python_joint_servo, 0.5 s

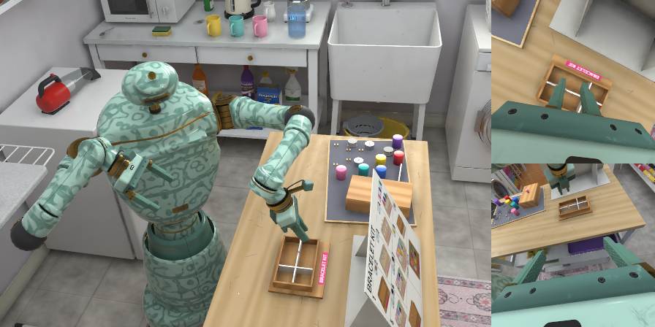R joints 91 45 -38 143 -125 101 10, 398 -98 1101, 46 64 -62, 80 -60 -3, 110. L joints 120 29 -102 83 -141 121 74, 618 225 978, 20 39 -90, 90 -43 2, 28. Torso joints 214. Base. Camera 1510 -268 2013, -74 28 -61, 42 91 -8
right.servo_j([1.594, 0.793, -0.660, 2.491, -2.184, 1.761, 0.181])
right.gripper.move(0.110)
left.servo_j([2.088, 0.502, -1.782, 1.442, -2.457, 2.118, 1.290])
left.gripper.move(0.028)
torso.move(0.214)
base.move(0.000, 0.000, 0.000)

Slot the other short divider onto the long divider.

right.servo_j([1.595, 0.793, -0.661, 2.491, -2.185, 1.762, 0.181])
left.servo_j([2.164, 0.771, -1.893, 1.574, -2.510, 2.216, 1.371])
